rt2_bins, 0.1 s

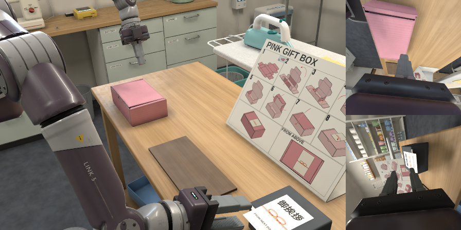R 402 -657 139, 94 -6 -34, -34 1 -94, 35. L 549 91 168, -2 -42 -91, 100 -8 1, 0. Base. Camera 122 -992 596, 39 78 -50, 87 -48 -7

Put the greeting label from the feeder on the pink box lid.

0 132 127 118 128 119 129 173 128 128 128 128 128 128 255 128 128 128
